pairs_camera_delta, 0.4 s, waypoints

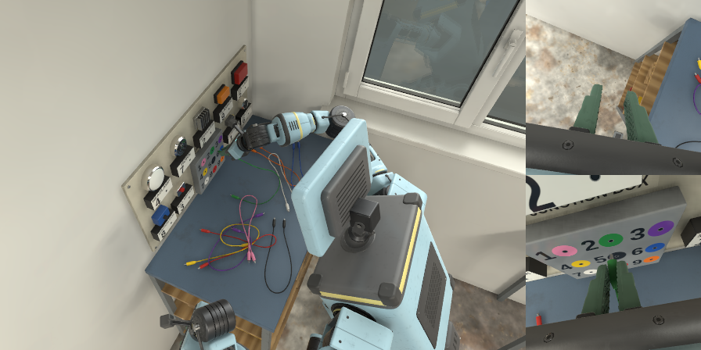R -152 -91 1443, -66 20 72, 41 -70 58, 11. L -189 406 936, -42 49 76, 25 -74 62, 28. Base. Camera 1279, 1 -63 -78

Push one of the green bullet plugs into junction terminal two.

R: position x=+1 y=+0 z=+1 rotation rx=+0.0 ry=+0.1 rz=-0.1 grip=-11 | L: position x=+0 y=+0 z=+0 rotation rx=+0.0 ry=-0.3 rz=-0.3 | base forward=+0 left=+0 turn_left=+0.0
